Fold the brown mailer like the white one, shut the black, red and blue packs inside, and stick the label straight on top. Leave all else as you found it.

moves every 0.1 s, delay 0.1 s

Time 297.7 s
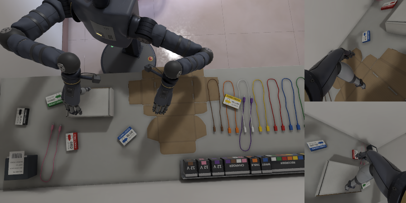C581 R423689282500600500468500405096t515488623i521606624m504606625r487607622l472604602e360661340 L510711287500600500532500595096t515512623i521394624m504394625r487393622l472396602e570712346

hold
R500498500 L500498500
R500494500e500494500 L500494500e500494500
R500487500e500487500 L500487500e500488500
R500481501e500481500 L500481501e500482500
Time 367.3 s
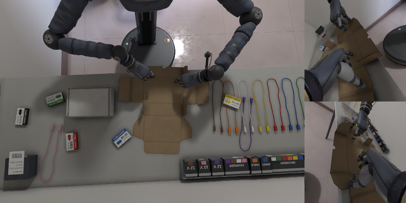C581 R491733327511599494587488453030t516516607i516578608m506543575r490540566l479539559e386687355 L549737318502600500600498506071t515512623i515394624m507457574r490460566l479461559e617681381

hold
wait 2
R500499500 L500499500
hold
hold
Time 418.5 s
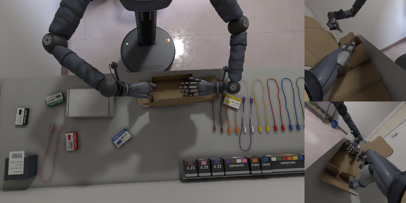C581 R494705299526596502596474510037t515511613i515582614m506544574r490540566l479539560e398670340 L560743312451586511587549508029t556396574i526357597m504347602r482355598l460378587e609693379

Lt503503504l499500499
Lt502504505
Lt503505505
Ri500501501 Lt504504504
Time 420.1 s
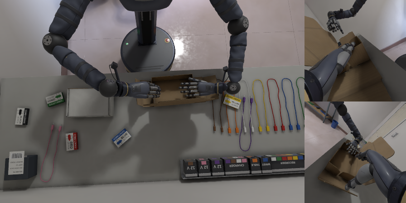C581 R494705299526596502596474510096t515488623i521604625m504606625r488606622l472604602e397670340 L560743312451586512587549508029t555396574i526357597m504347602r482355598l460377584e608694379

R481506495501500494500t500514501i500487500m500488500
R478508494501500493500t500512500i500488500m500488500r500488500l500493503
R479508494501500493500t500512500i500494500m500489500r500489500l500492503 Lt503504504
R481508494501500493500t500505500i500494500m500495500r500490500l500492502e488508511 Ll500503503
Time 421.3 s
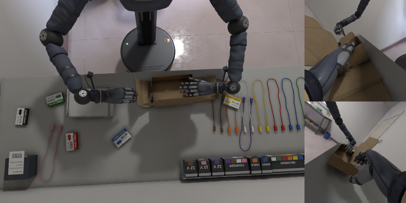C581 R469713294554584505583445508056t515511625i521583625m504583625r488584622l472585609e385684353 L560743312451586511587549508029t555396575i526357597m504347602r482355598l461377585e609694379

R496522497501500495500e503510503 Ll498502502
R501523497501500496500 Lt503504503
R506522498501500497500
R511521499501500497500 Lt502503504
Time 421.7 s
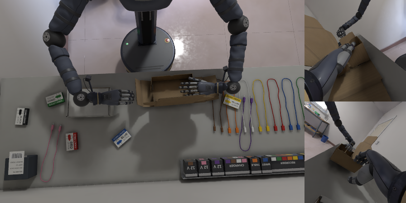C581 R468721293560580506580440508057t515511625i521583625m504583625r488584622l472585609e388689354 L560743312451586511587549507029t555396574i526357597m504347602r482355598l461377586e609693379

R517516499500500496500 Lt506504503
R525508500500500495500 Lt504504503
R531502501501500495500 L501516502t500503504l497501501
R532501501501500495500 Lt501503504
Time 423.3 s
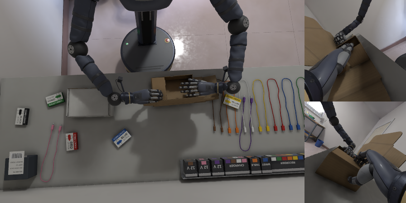C581 R506728296567574506574433508058t515511625i521583625m504585626r488584622l472585609e408700348 L560744312451586512587549508027t547394575i526357597m504347602r482355598l459374580e608694379

R501501499 Ll499501499
Rm499498500 Lt504502503l500502502
Lt503502503l500502504
R501502499500501502500r500496500l500497500 Ll500502504
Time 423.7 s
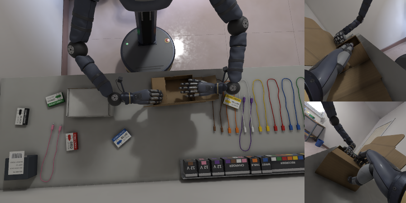C581 R506728296567574506574433508058t515510625i521583625m504584626r488584622l472585609e408700348 L560744312451586512587549508027t549394574i526357597m504347602r482355598l459375579e608694379

R503504499497502508500t500508499i500496500m500497499r500494500l500494500 Lt503503503l500502504
R504505499494503515500 L500513504l500503504
R504505500493504518500i500496500r500496500 Lt505503503l500503505
R505505500493504519500t500506500i500495500m500497500r500497500l500497500e492472487
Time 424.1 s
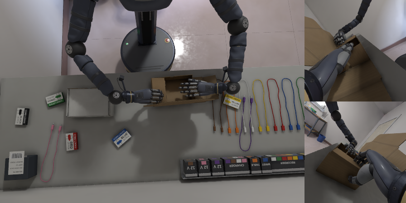C581 R506729296555583500583445509051t515515624i521581625m504582625r488578622l472580609e405694346 L560744312451586512587549508027t547394574i526357597m504347602r482355598l459375581e608694379

R505506500492503519500i500495500m500497500r500497500l500497500e496469485 L501513504l500503505
R505506499492503519500t500505500i500495500m500496500r500497500l500497500e501469484 L501514504t506504502
R504506498492502518500t500505500i500496500m500497500r499497500l500497500e505470485 L501514504t506504502
R503506498491502518500t500505500i500496500m500497500r499497500l500497500 L501514505t507505502l499503504
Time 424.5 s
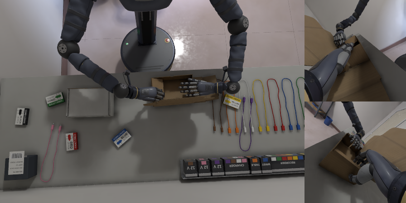C581 R506731296528595485596473510042t516520624i521575625m504577625r488574622l472576609e405681339 L560744312451586512587549508027t549394574i526357597m504347602r482355598l460377584e609694379

R503507497490502517500t500505500m500497500r500497500l500497500 Lt506504503
R503507497489501516500t500505499i500496500m500497500r500497500l500497500 Lt505504504l499503504
R502507498488501514500t499505499i500496500m500497500r500497500l500497500 L500515504t506504504
R502507497486500511500t499506499i500495500m500497500r500497500l500497500 L500515505t504504505
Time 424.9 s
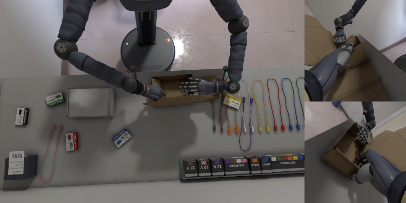C581 R506733295507596472599495510036t516523624i521573625m504574625r487571622l472573609e409671335 L560744313451586512587549508028t551395573i526357597m504347602r482355598l460378586e609694380

R501506496484500507500t499507499m500497500r500497500l500497500 Lt503504505
R501505496484500504500t500508499i500495499m500497500 Lt502503505l500501502
R501505496485499502500t500509499i499495499m500496500r500497500l500498500 L500516504t501503506l500501501
R500505496485499500500t500510498i499493499l501498500 Lt500503506l500501501
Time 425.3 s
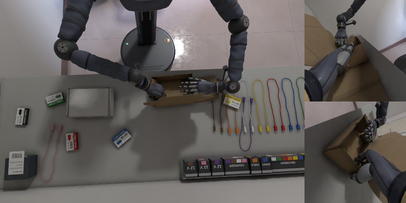C581 R506735294499586449599507510029t516526624i521569625m504570625r487567622l472569609e409672335 L560743313451586512587549508027t551394573i526357597m504347602r482355598l460377586e609694380

R500505495486499497500t500512497m500497499r500498500l501498500 Lt499503506
R500506495487499494500t500512497i500491498m500497499r500498500l500497500 Lt501504505
R500506496488500490500t501513497i500491498m500497499r500498500 L501516503
R499507497489500487500t502508499i500493499m500499500 Lt502505505
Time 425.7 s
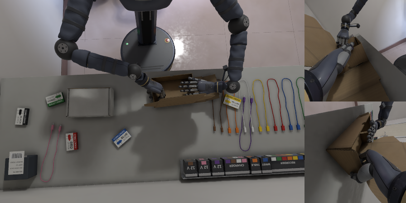C581 R506735293505575434599502510024t514528623i521568625m504567624r487565622l472567609e404681340 L560743313450586513587549509027t551394574i526357597m504347602r482355598l460378586e609694380

R499509497493500487500t502504499i500495499 Lt500504506
R499513497497501490500t502502500i500497500 Lt500504506l500500501
R499519496499501499500t501501500i500499500
R499523497499500508500t502498501i500501500m500502501r500501500l500501500 Lt499503506
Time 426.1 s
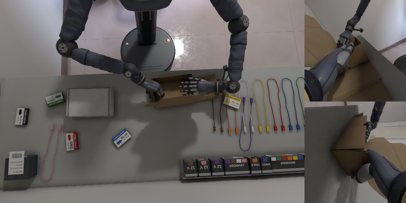C581 R506737293517567428599486510025t513528624i521568625m504566624r487564622l472566609e401691346 L560743313450586513587549509028t550395574i526357597m504347602r482355598l460377585e609694380

R498523497499500513500t503511498i499494499m500499500r500499500l500499500e511494490 Lt499503506l501500500
R497525496499501515500t504524493i499487497m500495499
R496521495497501513500t506536485i499481494m501491497
R496516496496500509500t506536484i500483494m501492497 Ll500501501
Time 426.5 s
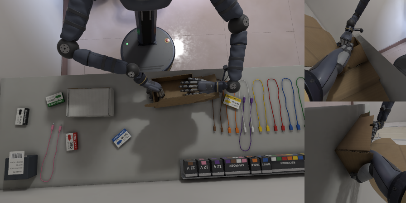C581 R505740293503570429599505509014t512533623i520561624m504562623r487563622l472565609e405684340 L560743314450586513587549509027t546394575i526357597m504347602r482355598l460376584e609694380

R497509496t507535483i500485494m500492498r500497500l501497500 Lt503504505
R498504496 Ll500502502
R498502496t507533483i499484494m500494498r500496500l500496500 Ll500502502
R499500497497498497500i499483494m500493498r500497500l500497500 Lt503504504l500502502
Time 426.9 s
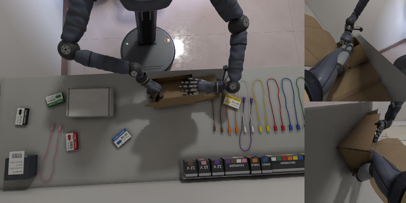C581 R504739293499570429599510509007t513537622i521559624m504559623r487560622l473563609e406683340 L560744314450586513587549509027t548394575i526357597m504347602r482355598l460377585e609694380

Rt506533483i499482493m501492497r500497500l500497500
R499501497497498497500
R499502497 Ll499502502
R499503497r501494498 Lt503503505
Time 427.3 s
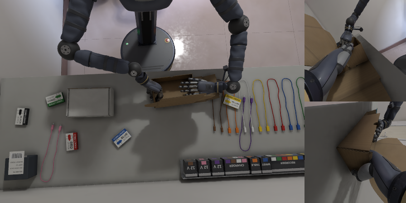C581 R504739293500569428599508508006t514537623i522559624m505558623r487558622l473559609e405684340 L560744313450586513587549509027t548394574i526357597m504347602r482355598l461378585e609694380

Lt502503505
Ll500500501
R499503497r500497499 Lt502504504
R499505497 Lt503504504
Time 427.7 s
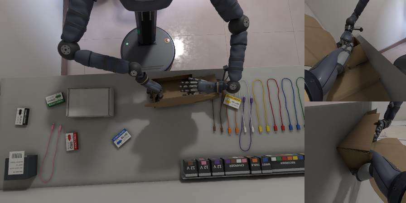C581 R504739293500569428599508508006t514537623i522558624m505558623r488557622l473559609e405684340 L560744314450586513587549509027t548394574i526357597m504347602r482355598l460377585e609694380

R499511497 Ll500502502
R499517497
R499523497t506534482i498485493 Lt503503505
R498527497r500498499 Ll499501500
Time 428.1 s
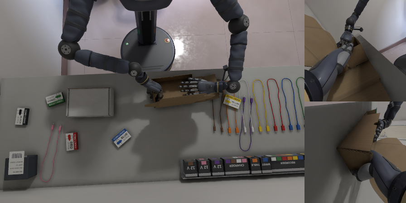C581 R505740293500570428599508507004t512537623i521555623m505556623r487556622l473559609e406685340 L560744314451586513587549509027t549394574i526357597m504347602r482355598l460378586e609694380

R498528497m500495498r500499499 L500516501
Lt502504504
Rr501498499 Ll501501502
Rr501496499 Ll501501501
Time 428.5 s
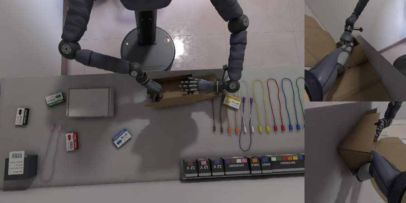C581 R505740293499571430599508507004t510537622i520555623m505556623r487556621l473559609e406684340 L560744314451586513587549509027t547394574i526357597m504347602r482355598l460378585e609694380

Lt507505505l501501502
hold
Rr500499499 Lt506504504l500501502
R498526496 Lt505505504l500500501
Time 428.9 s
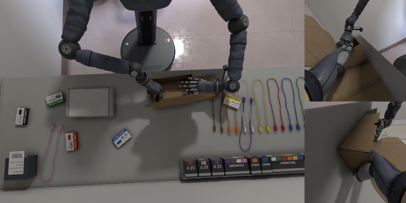C581 R505740293499571430599508507004t510536623i520555623m505555623r488555621l473559609e406684340 L560744314451586513587549509027t549394575i526357597m504347602r482355598l461377585e609694380

R499521495495496498500 Lt505505504
R500515493495495498500r500496499 Ll499500500
R501508491495494498500 Lt506504504
R502502490496493498500
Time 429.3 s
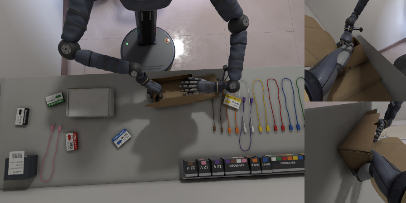C581 R505740293500571429599509509004t511536623i520555623m505555623r488555621l473559609e406683339 L560743314451586512587549508028t549395575i526357597m504347602r482355598l461376584e609694380

R502501490496494497500r500500499 Lt504503503l499502502
R502501493 Lt501502503
Rr501498499 Lt499502503l499501501
R501503497t506533483r501495498 Lt499501503l498501500
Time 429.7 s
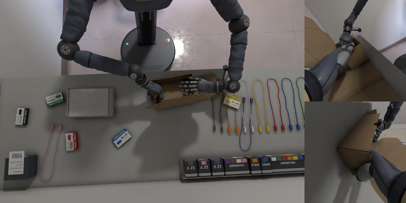C581 R505739291503570428599509512004t513537623i520556623m505556623r487556621l473559609e406682339 L560743314451586511587549508029t552396575i526357597m504347602r482355598l461377586e610694381

R500508497r501496498 Lt498501503
R500514497 Lt498501503
R500521497r500497499 Ll499500499
R500527497t507534482 Ll499500499
